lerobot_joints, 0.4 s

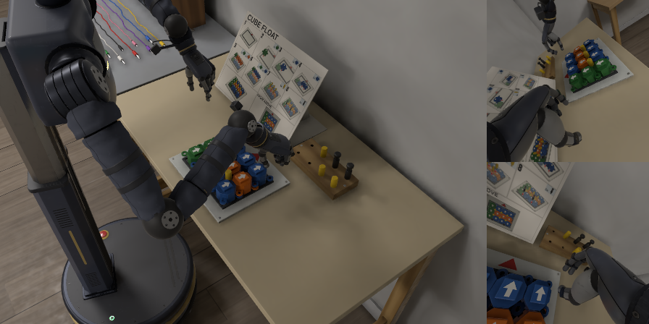R joints 21 36 -34 110 21 -74 37, 527 -202 102, -1 0 -100, 100 6 -1, 29, tips 15 25 124, 23 69 125, 6 69 125, -10 41 65, -22 40 58. L joints 69 62 -101 127 53 -37 17, 385 139 128, 0 0 -100, -50 86 0, 41, tips 15 -8 125, 15 -85 125, 6 -43 74, -10 -40 66, -21 -39 60. Torso joints 836. Camera 187 -1048 1089, 19 65 -74, 96 -28 0
{"right_j1.pos": 20.8, "right_j2.pos": 35.8, "right_j3.pos": -33.9, "right_j4.pos": 109.7, "right_j5.pos": 20.9, "right_j6.pos": -74.5, "right_j7.pos": 36.8, "right_grip.pos": 30, "right_thumb_x.pos": 14.8, "right_thumb_y.pos": 24.9, "right_thumb_z.pos": 124.0, "right_index_x.pos": 23.3, "right_index_y.pos": 68.6, "right_index_z.pos": 125.0, "right_middle_x.pos": 6.0, "right_middle_y.pos": 69.2, "right_middle_z.pos": 125.0, "right_ring_x.pos": -9.9, "right_ring_y.pos": 40.6, "right_ring_z.pos": 65.0, "right_little_x.pos": -21.7, "right_little_y.pos": 39.7, "right_little_z.pos": 58.2, "left_j1.pos": 69.1, "left_j2.pos": 62.1, "left_j3.pos": -101.2, "left_j4.pos": 127.4, "left_j5.pos": 52.7, "left_j6.pos": -37.2, "left_j7.pos": 16.8, "left_grip.pos": 43, "left_thumb_x.pos": 15.4, "left_thumb_y.pos": -7.7, "left_thumb_z.pos": 124.6, "left_index_x.pos": 15.1, "left_index_y.pos": -85.1, "left_index_z.pos": 125.4, "left_middle_x.pos": 6.1, "left_middle_y.pos": -43.2, "left_middle_z.pos": 73.8, "left_ring_x.pos": -9.8, "left_ring_y.pos": -40.2, "left_ring_z.pos": 65.9, "left_little_x.pos": -21.4, "left_little_y.pos": -39.1, "left_little_z.pos": 59.6, "t1.pos": 835.7}

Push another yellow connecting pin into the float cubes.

{"right_j1.pos": 34.6, "right_j2.pos": 26.0, "right_j3.pos": -34.6, "right_j4.pos": 85.8, "right_j5.pos": 16.9, "right_j6.pos": -72.3, "right_j7.pos": 38.2, "right_grip.pos": 30, "right_thumb_x.pos": 15.0, "right_thumb_y.pos": 25.5, "right_thumb_z.pos": 124.0, "right_index_x.pos": 23.3, "right_index_y.pos": 68.7, "right_index_z.pos": 124.9, "right_middle_x.pos": 6.0, "right_middle_y.pos": 69.3, "right_middle_z.pos": 125.0, "right_ring_x.pos": -9.9, "right_ring_y.pos": 40.6, "right_ring_z.pos": 65.8, "right_little_x.pos": -21.2, "right_little_y.pos": 38.7, "right_little_z.pos": 59.8, "left_j1.pos": 69.2, "left_j2.pos": 62.2, "left_j3.pos": -101.2, "left_j4.pos": 127.5, "left_j5.pos": 52.8, "left_j6.pos": -37.2, "left_j7.pos": 16.7, "left_grip.pos": 43, "left_thumb_x.pos": 15.4, "left_thumb_y.pos": -8.2, "left_thumb_z.pos": 124.6, "left_index_x.pos": 15.2, "left_index_y.pos": -84.8, "left_index_z.pos": 125.4, "left_middle_x.pos": 6.1, "left_middle_y.pos": -43.2, "left_middle_z.pos": 73.9, "left_ring_x.pos": -9.9, "left_ring_y.pos": -40.2, "left_ring_z.pos": 65.3, "left_little_x.pos": -21.2, "left_little_y.pos": -39.1, "left_little_z.pos": 59.6, "t1.pos": 834.9}
